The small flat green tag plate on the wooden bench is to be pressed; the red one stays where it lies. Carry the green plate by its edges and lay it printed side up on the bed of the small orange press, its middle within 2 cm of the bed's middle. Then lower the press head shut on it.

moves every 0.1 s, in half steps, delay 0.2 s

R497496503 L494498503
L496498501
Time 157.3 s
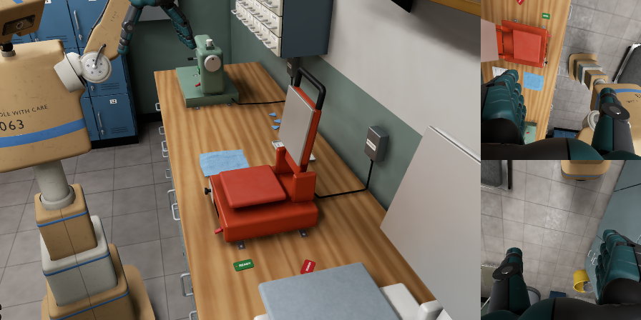C534 R336697373500600500589500545156t500404681i543593684m514593684r486593684l457593684e291655439 L437582529500600500411500455156t500597680i543407683m514407683r486407683l457407683e411544605

L499502499499500501500
R496498501 L506506492496498504500
L512514486493498507500
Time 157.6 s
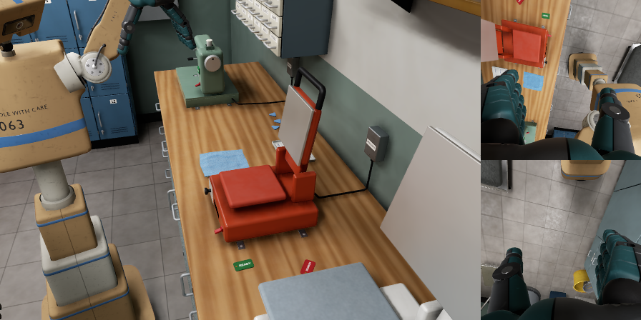C534 R336697373500600501589500545156t500404681i543593684m514593684r486593684l457593684e291655439 L436583529500600500411500455156t500597680i543407683m514407683r486407683l457407683e411544605

L519522479490498510500
L523528472487496513500
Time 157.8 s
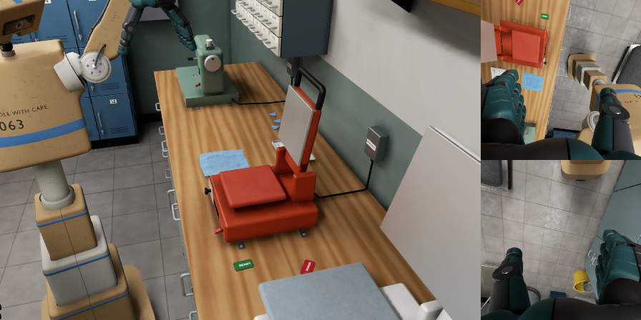C534 R336697373500600501589500545156t500404681i543593684m514593684r486593684l457593684e291655439 L437583528498600499411498455156t500597680i543407683m514407683r486407683l457407683e413545604

L527534468484494515500
L530542462483494520500
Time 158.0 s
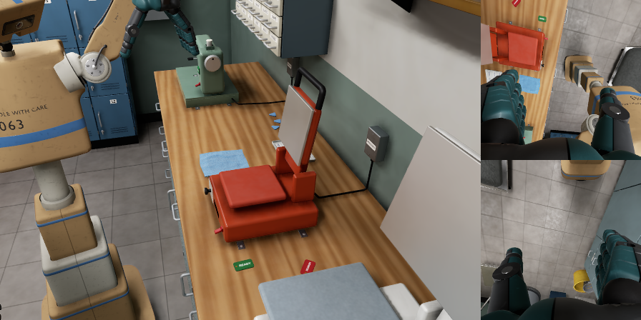C534 R336697373500600501589500545156t500404681i543593684m514593684r486593684l457593684e291655439 L440586526494600495411493454156t500597680i543407683m514407683r486407683l457407683e417547604

L533548460480492522500
L536554457478488524500
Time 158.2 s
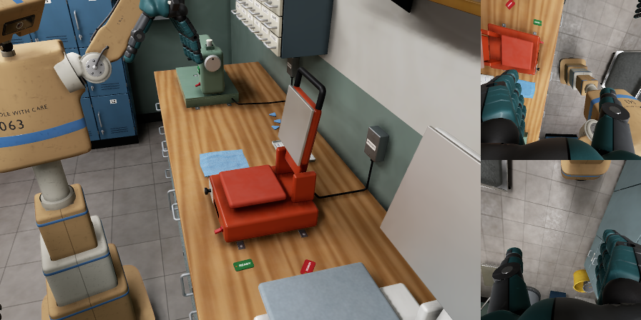C534 R336697373500600500589500545156t500404681i543593684m514593684r486593684l457593684e291655439 L443590522488599490413485453156t500597680i543407683m514407683r486407683l457407683e422551603

L538560455480484525500
L536566454480484528500
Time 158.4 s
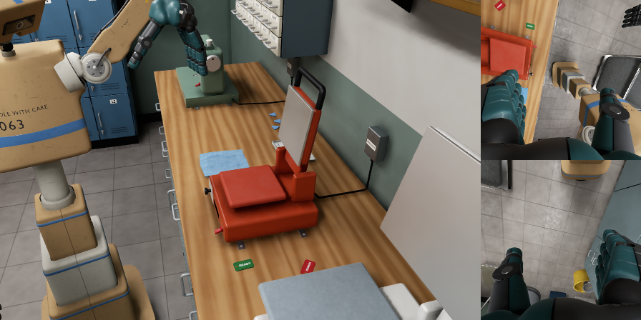C534 R336697373500600500589500545156t500404681i543593684m514593684r486593684l457593684e291655439 L447596517480596482416474452156t500597680i543407683m514407683r486407683l457407683e430557603

L536572454478480529500
L536578457478478529500
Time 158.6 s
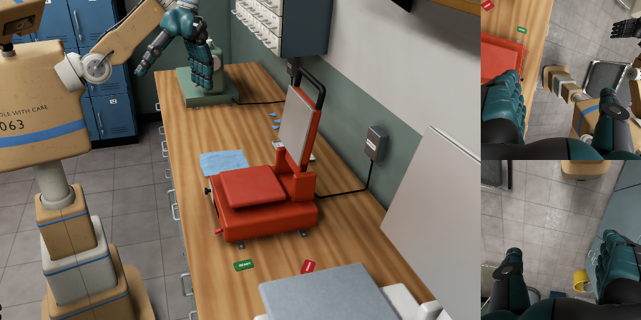C534 R336697373500600500589500545156t500404681i543593684m514593684r486593684l457593684e291655439 L452602511472592474422462450156t500597680i543407683m514407683r486407683l457407683e437565602

L536582462480476531500
L536586468481474532500
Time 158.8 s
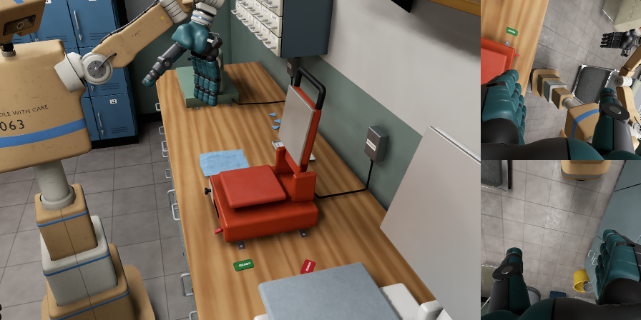C534 R336697373500600500589500545156t500404681i543593684m514593684r486593684l457593684e291656439 L456610505463586465431449448156t500597680i543407683m514407683r486407683l457407683e443573601

L532588472484472532500
L527590476487470532500
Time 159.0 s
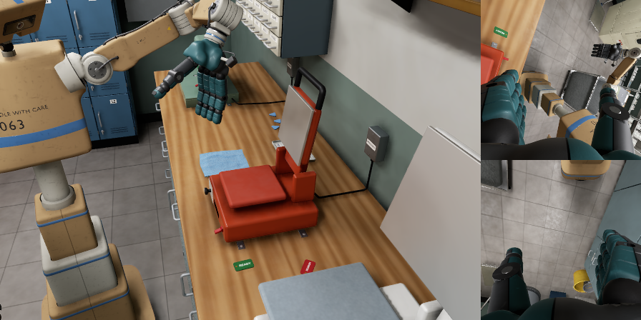C534 R336697373500600500589500545156t500404681i543593684m514593684r486593684l457593684e291656439 L461619499456578455443438447156t500597680i543407683m514407683r486407683l457407683e448583600

L524590482488470531500
L521586485490472530500
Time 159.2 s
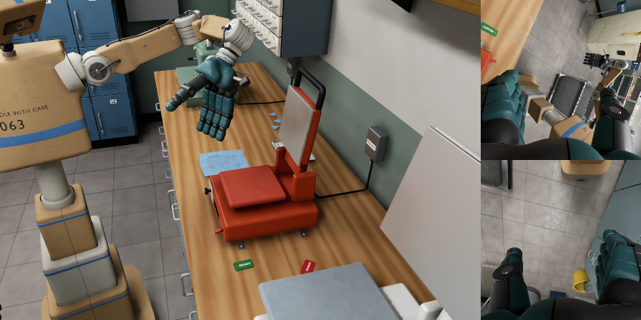C534 R336697373500600500589500545156t500404681i543593684m514593684r486593684l457593684e291656439 L466629495452569446457428446156t500597680i543407683m514407683r486407683l457407683e452593601

L519582488491472528500
L516578490494474525500
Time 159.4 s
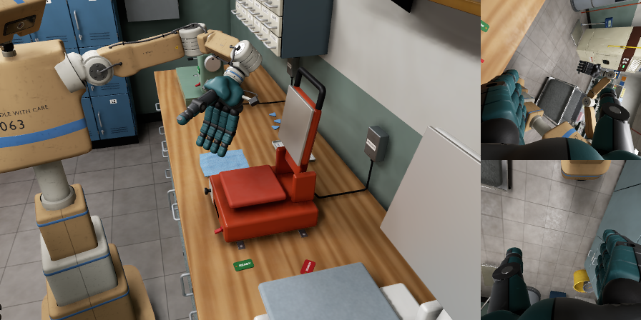C534 R336697373500600500589500545156t500404681i543593684m514593684r486593684l457593684e290656439 L469639492450560438473421446156t500597680i543407683m514407683r486407683l457407683e453603602

L511572495495478521500
L509562497495480518500
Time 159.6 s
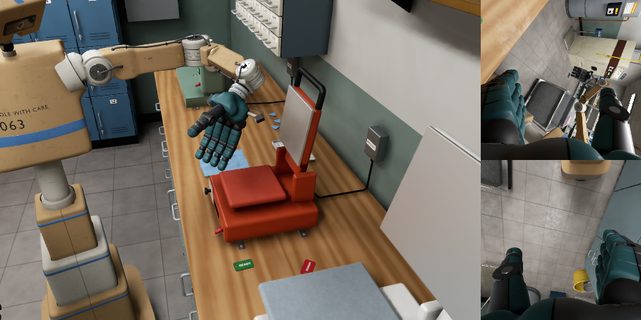C534 R336697373500600500589500545156t500404681i543593684m514593684r486593684l457593684e290656439 L472649490450552431488416446156t500597680i543407683m514407683r486407683l457407683e454613603

L507552499497482517500
L504542501498486513500
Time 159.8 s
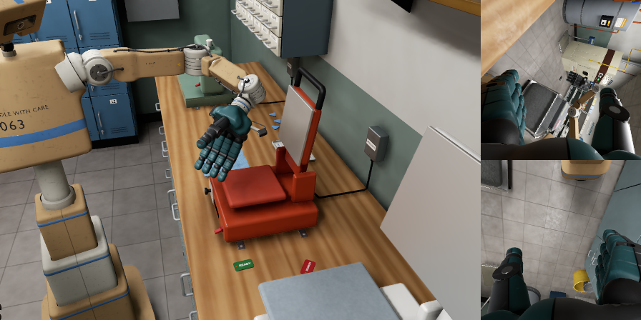C534 R336697373500600500589500545156t500404681i543593684m514593684r486593684l457593684e290656439 L474657489452546426500415448156t500597680i543407683m514407683r486407683l457407683e453622603

L500530503500490508500
L497516503500492506500
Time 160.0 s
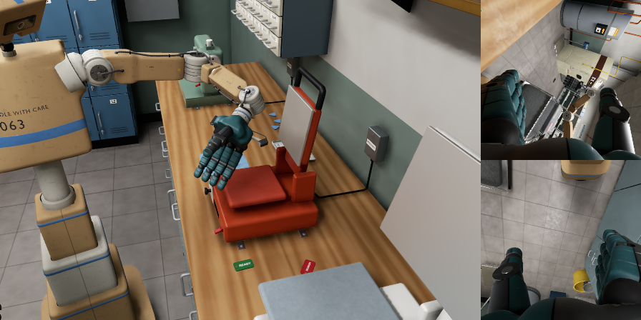C534 R336697373500600501589500545156t500404681i543593684m514593684r486593684l457593684e290656439 L475663488454541422509414449156t500597680i543407683m514407683r486407683l457407683e452628604

L497504503
hold
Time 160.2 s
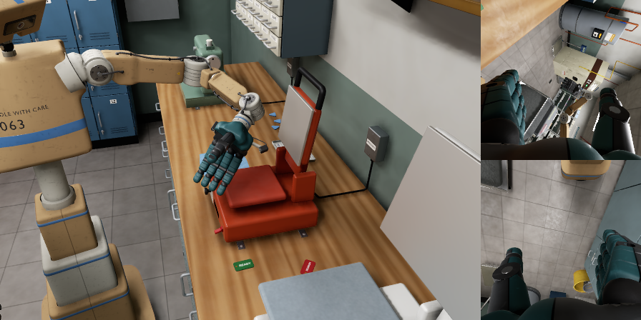C534 R336697373500600501589500545156t500404681i543593684m514593684r486593684l457593684e290656439 L476668488455539420515415450156t500597680i543407683m514407683r486407683l457407683e451632605

hold
hold
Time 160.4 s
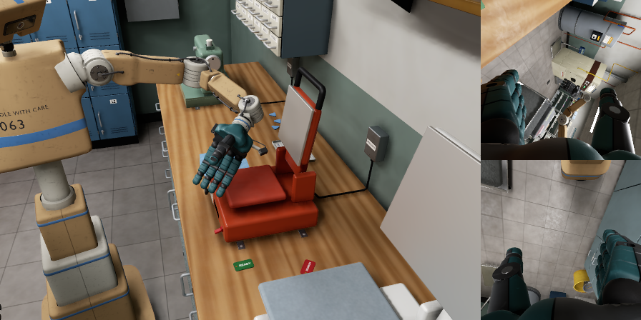C534 R336697373500600501589500545156t500404681i543593684m514593684r486593684l457593684e291656439 L476669488456539419517415450156t500597680i543407683m514407683r486407683l457407683e451633605

hold
hold
L491492506
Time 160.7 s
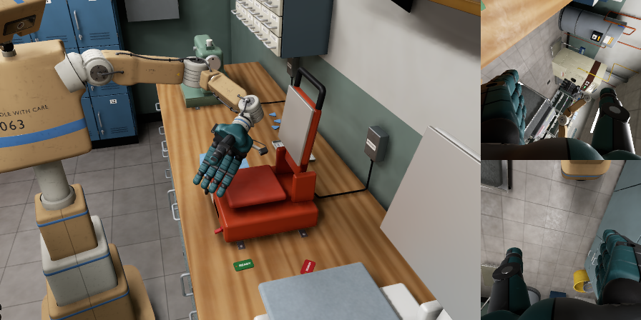C534 R336697373500600501589500545156t500404681i543593684m514593684r486593684l457593684e291656439 L476669488456539419517415450156t500597680i543407683m514407683r486407683l457407683e451633605

L490490507
hold
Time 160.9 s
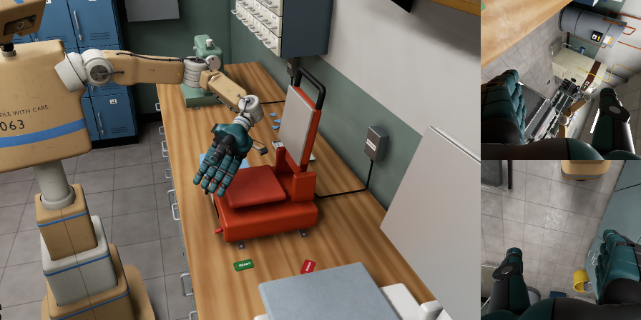C534 R336697373500600501589500545156t500404681i543593684m514593684r486593684l457593684e291656439 L476669488456539419517415450156t500597680i543407683m514407683r486407683l457407683e451633605

hold
Lt500499500i500501500m500501500r500501500l500501500
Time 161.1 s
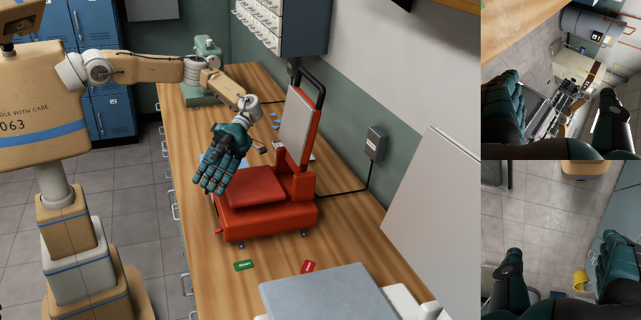C534 R336697373500600501589500545156t500404681i543593684m514593684r486593684l457593684e291656439 L475668488456539419517415450156t500597680i543407683m514407683r486407683l457407683e451631606

L497498500499498504500t500494500i500506500m500506500r500506500l500506500
L500498497497494508500t500488500i500512500m500512500r500512500l500512500
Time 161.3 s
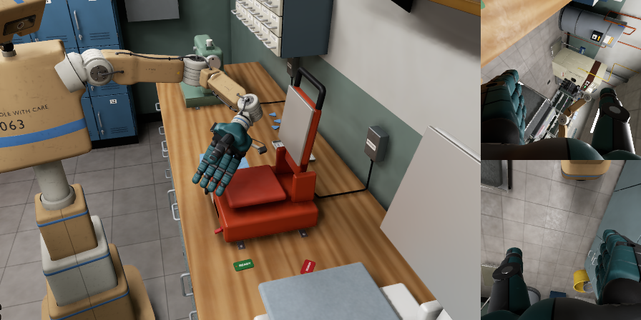C534 R336697373500600501589500545156t500404681i543593684m514593684r486593684l457593684e291656439 L475668488456539419517415450156t500597680i543407683m514407683r486407683l457407683e451631606

L504502490496486515500t500488500i500512500m500512500r500512500l500512500
L510506485493482521500t500489500i500511500m500511500r500511500l500511500
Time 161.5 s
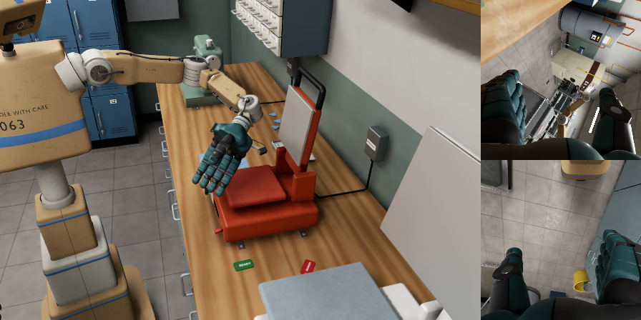C534 R336697373500600501589500545156t500404681i543593684m514593684r486593684l457593684e291656439 L476668488456538418519415451156t500594681i543410684m514410684r486410684l457410684e451632606

L512508483491480525500t500490499i500511500m500511500r500511500l500511500
L514508480491478528500t500490500i500511500m500511500r500511500l500511500
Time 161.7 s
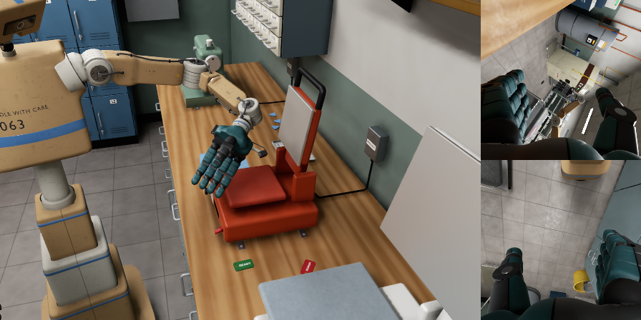C534 R336697373500600501589500545156t500404681i543593684m514593684r486593684l457593684e291656439 L477669486459533415527416454141t500586681i543419684m514419684r486419684l457419684e450634606

L513508479491476528500t500490500i500511500m500511500r500511500l500511500
L513508479490478527500t500490500i500511500m500511500r500511500l500511500
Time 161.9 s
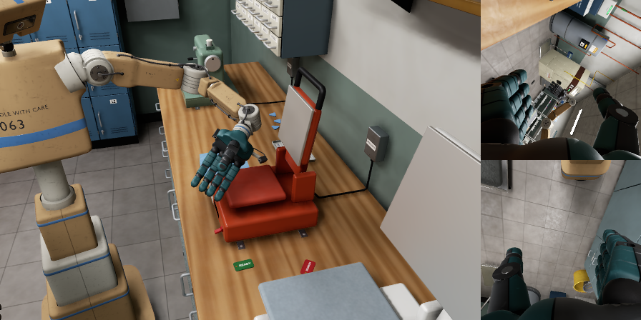C534 R336697373500600501589500545156t500404681i543593684m514593684r486593684l457593684e291656439 L479670484462526411539418459130t500580681i543425684m514425684r486425684l457425684e449639605

L512508480490478527500t500490500i500511500m500511500r500511500l500511500
L513508479490478530500t500490500i500511500m500511500r500511500l500511500
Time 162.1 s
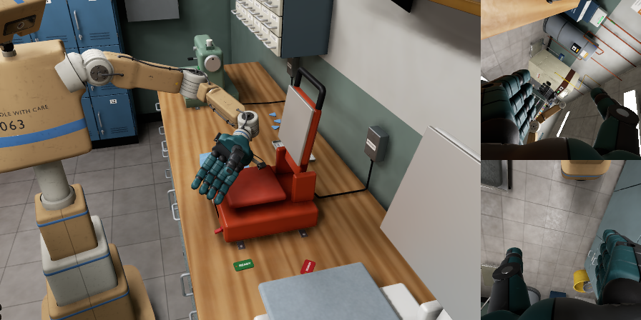C534 R336697373500600501589500545156t500404681i543593684m514593684r486593684l457593684e291656439 L481672481468519407551421466118t500575681i543431684m514431684r486431684l457431684e448644605

L513510479490480530500t500490500i500511500m500511500r500511500l500511500
L513510479490480530500t500490500i500511500m500511500r500511500l500511500
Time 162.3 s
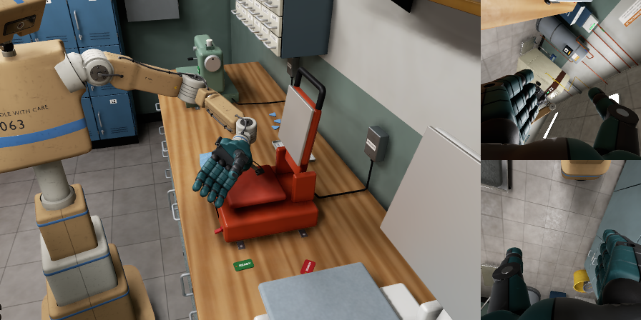C534 R336697373500600501589500545156t500404681i543593684m514593684r486593684l457593684e291656439 L483673479474512404562426474107t500570681i543438684m514438684r486438684l457438684e446649604

L515510478491480528500t500490500i500511500m500511500r500511500l500511500
L513510479491480528500t500490500i500512500m500512500r500512500l500512500
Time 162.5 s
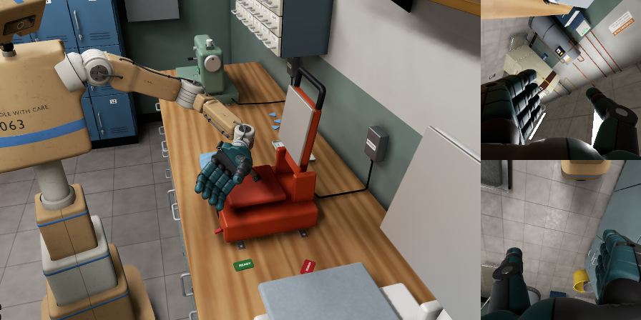C534 R336697373500600500589500545156t500404681i543593684m514593684r486593684l457593684e291656439 L485675476480506402572433481095t500565681i543444684m514444684r486444684l457444684e444654603

L513510479491478528500t500490500i500512500m500512500r500512500l500512500
L513512479490478530500t500490500i500512500m500512500r500512500l500512500
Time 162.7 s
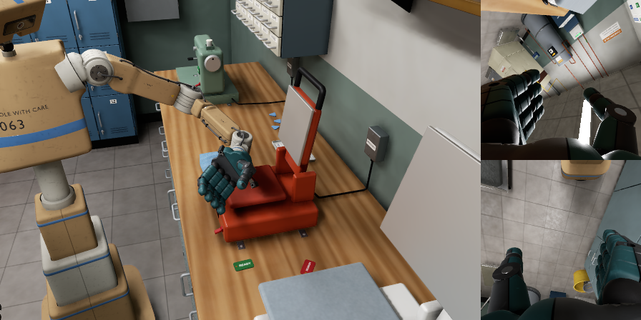C534 R336697373500600501589500545156t500404681i543593684m514593684r486593684l457593684e291656439 L487676473487501401580441489084t500560681i543450684m514450684r486450684l457450684e442659601

L512512480491480531500t500489500i500513500m500513500r500513500l500513500
L512512480492480530500t500489499i500511499m500511499r500511499l500511499
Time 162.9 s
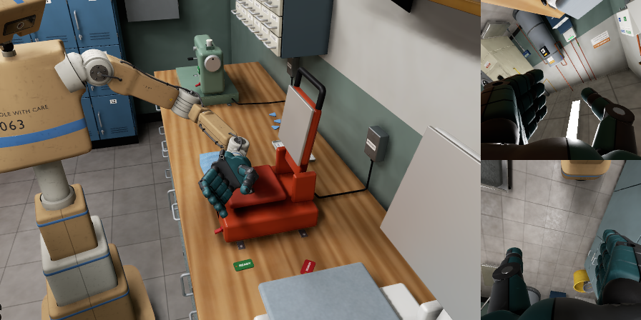C534 R336697373500600500589500545156t500404681i543593684m514593684r486593684l457593684e291656439 L489678471495496400587450498072t500555681i543458684m514458684r486458684l457458684e440663600

L512510480492480530500t500488499i500506499m500506499r500506499l500506499
L512512480492480530500t500488500i500504500m500504500r500504500l500504500
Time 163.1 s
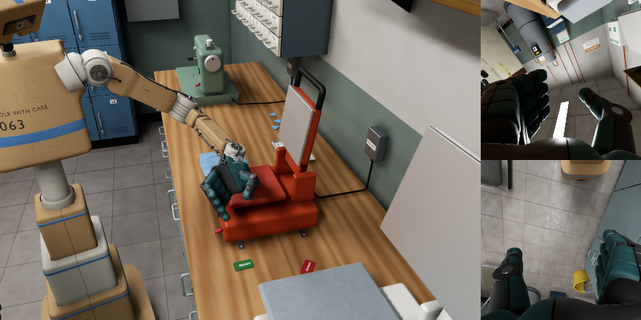C534 R336697373500600500589500545156t500404681i543593684m514593684r486593684l457593684e291656439 L491680468503493400592461506059t500550681i543465684m514465684r486465684l457465684e437667598

L512514480494480528500t500488500i500502500m500502500r500502500l500502500
L510516482495480530500t500498500
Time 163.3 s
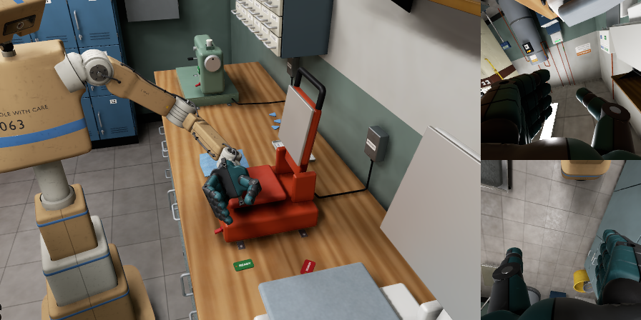C534 R336697373500600501589500545156t500404681i543593684m514593684r486593684l457593684e291656439 L493681466512490401595472514050t500544680i543469683m514469683r486469683l457469683e435671596

L509518483497478531500t500492498i500504499m500504499r500504499l500504499
L507518485498478530500t500496500i500501500m500501500r500501500l500501500
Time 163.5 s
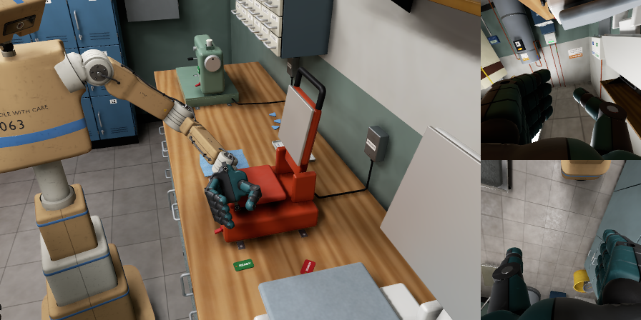C534 R336697373500600501589500545156t500404681i543593684m514593684r486593684l457593684e291656439 L495684463520490403596483522042t500538681i543470683m514470683r486470683l457470683e433674594

L509520486501476527500t500494499i500502500m500502500r500502500l500502500
L507518487502478525500t500488497i500504499m500504499r500504499l500504499
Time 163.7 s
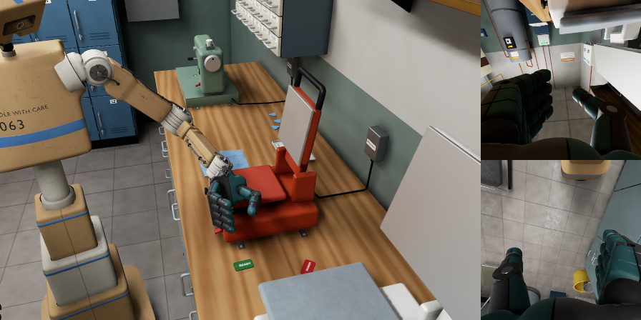C534 R336697373500600501589500545156t500404681i543593684m514593684r486593684l457593684e291656439 L496686461530492405595495530039t500537680i543471683m514471683r486471683l457471683e430678593

L503514492503484520500t500499500i500499500m500499500r500499500l500499500
L499508499503490511500
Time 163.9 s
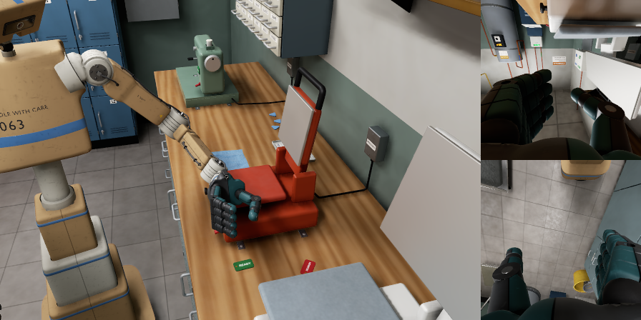C534 R336697373500600500589500545156t500404681i543593684m514593684r486593684l457593684e291656439 L498689459538496408592504538036t500534680i543472683m514472683r486472683l457472683e428680591

L500504506501492507500
L501500507500492506500t500502501
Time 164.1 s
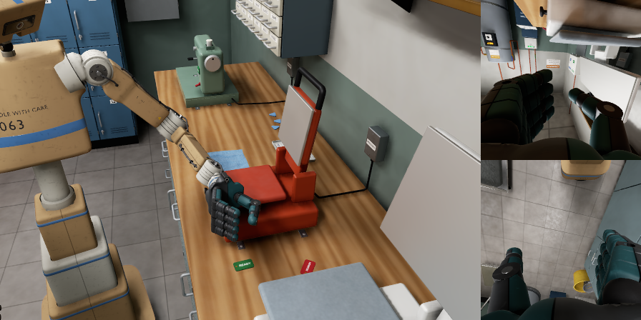C534 R336697373500600501589500545156t500404681i543593684m514593684r486593684l457593684e291656439 L498691458543500410590510543031t500530679i543473683m514473683r486473683l457473683e427682589

L498504507503494506500
L496508504503494506500
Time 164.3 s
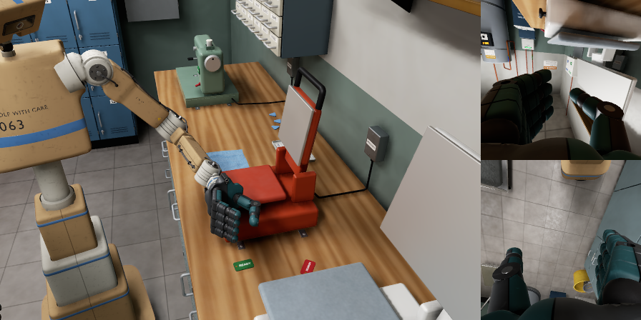C534 R336697373500600500589500545156t500404681i543593684m514593684r486593684l457593684e291656439 L499691457546501411588512546035t500532680i543471683m514471683r486471683l457471683e426683588

L497508503503496509500
L499508501503492511500
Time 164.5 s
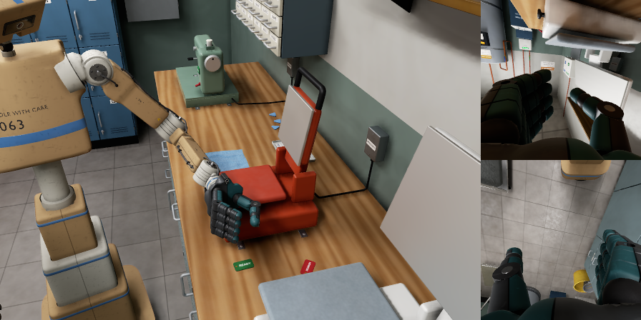C534 R336697373500600500589500545156t500404681i543593684m514593684r486593684l457593684e291656439 L499692457548503412587513548036t500533680i543471683m514471683r486471683l457471683e426683587

L499514501505484517500
L499516499507480524500
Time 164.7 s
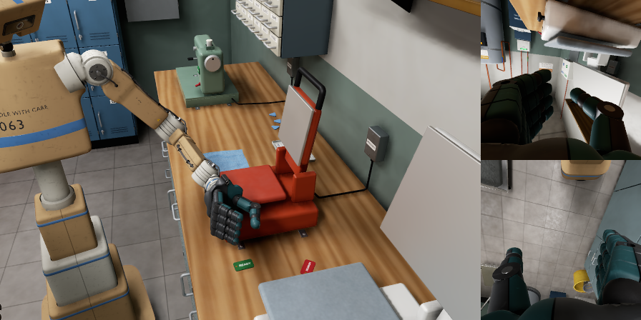C534 R336697373500600501589500545156t500404681i543593684m514593684r486593684l457593684e291656439 L500693457549506413585516550036t500533680i543471683m514471683r486471683l457471683e425684587

L500518497508480528500
L501516499508480531500
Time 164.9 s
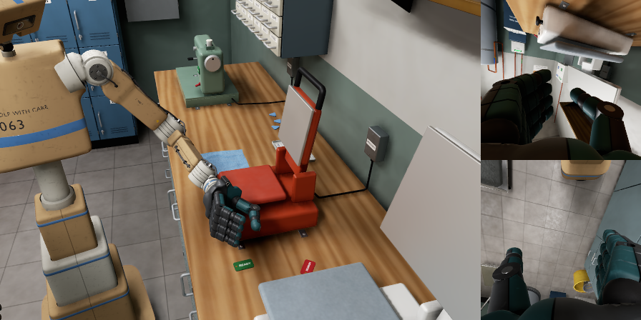C534 R336697373500600501589500545156t500404681i543593684m514593684r486593684l457593684e291656439 L500695457555511417580521556036t500533680i543471683m514471683r486471683l457471683e424685585

L501516501509482533500
L500514503511482531500
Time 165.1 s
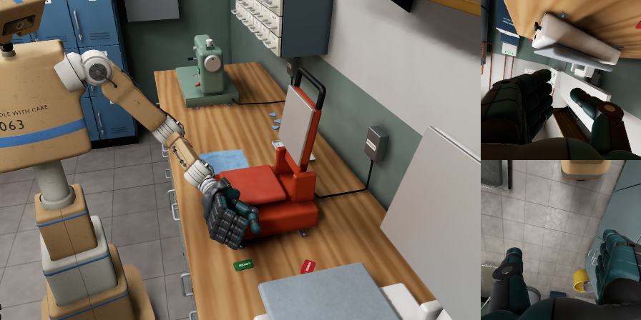C534 R336697373500600500589500545156t500404681i543593684m514593684r486593684l457593684e291656439 L500698456559520422573528563036t500533680i543471683m514471683r486471683l457471683e424686583

L501516504511482531500
L499512504508484531500
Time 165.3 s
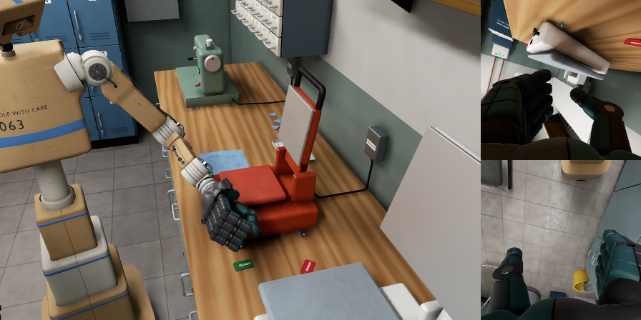C534 R336697373500600500589500545156t500404681i543593684m514593684r486593684l457593684e291656439 L501700457561530427565534568036t500533680i543471683m514471683r486471683l457471683e424686581

L498512507511484531500
L498512507511484531500
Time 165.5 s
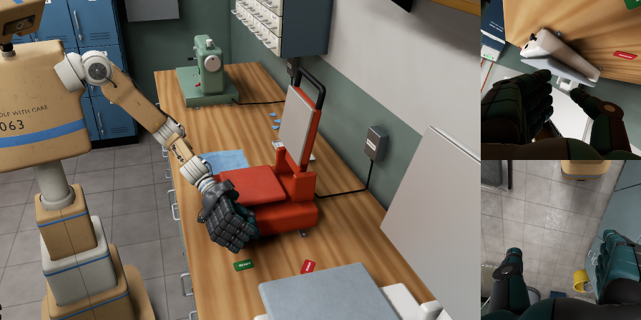C534 R336697373500600500589500545156t500404681i543593684m514593684r486593684l457593684e291656439 L501703457562540433555539574036t500533680i543471683m514471683r486471683l457471683e425685578

L500512508512484530500
L501512510514482531500
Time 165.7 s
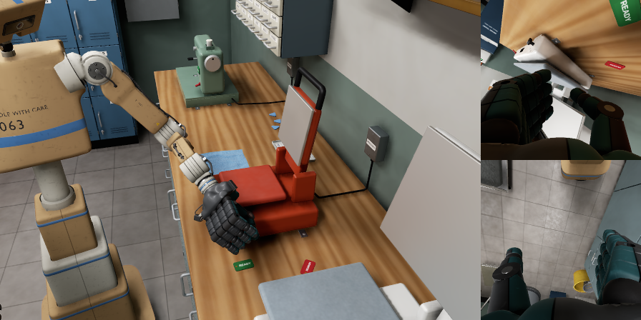C534 R336697373500600500589500545156t500404681i543593684m514593684r486593684l457593684e291656439 L501705458561550438546542578036t500533680i543471683m514471683r486471683l457471683e427684575

L498510510514482531500
L498510510514484531500
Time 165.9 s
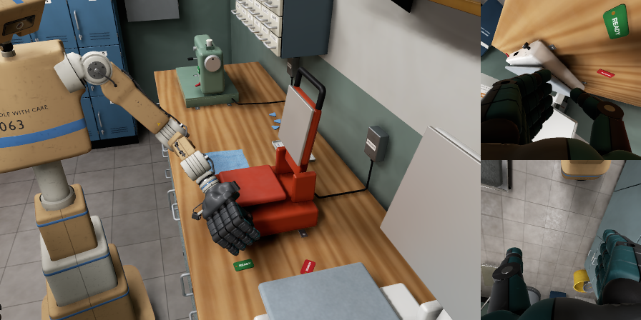C534 R336697373500600500589500545156t500404681i543593684m514593684r486593684l457593684e291656439 L501707459558559444536543583036t500533680i543471683m514471683r486471683l457471683e429682572

L497512511515484530500
L498510513515484530500
